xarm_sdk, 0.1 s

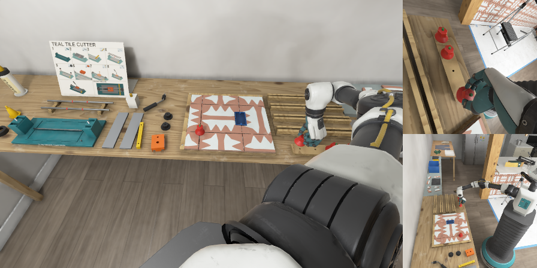R 147 -721 77, 29 -2 -96, -95 11 -29, 25, tips 15 26 124, 24 65 125, 6 66 125, -10 42 57, -22 42 51. Base. Head -40 50. Camera 48 -57 706, 49 -41 -77, -64 -77 0
arm.set_servo_cartesian([146.7, -720.6, 77.3, -162.9, 0.7, -96.6])
arm.set_gripper_position(220)
arm.move_thumb(15.3, 25.6, 124.3)
arm.move_index(24.0, 65.3, 125.2)
arm.move_middle(6.3, 65.6, 125.4)
arm.move_ring(-10.3, 41.7, 56.7)
arm.move_little(-21.9, 42.1, 51.1)
base.move(0.0, 0.0, 0.0)
head.move(-40.0, 49.9)

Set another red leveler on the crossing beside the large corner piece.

arm.set_servo_cartesian([188.4, -700.5, 79.6, -158.9, 3.9, -75.3])
arm.set_gripper_position(92)
arm.move_thumb(16.1, 34.4, 122.9)
arm.move_index(22.7, 61.3, 124.1)
arm.move_middle(6.0, 61.2, 124.1)
arm.move_ring(-10.6, 41.9, 56.7)
arm.move_little(-21.4, 41.7, 51.2)
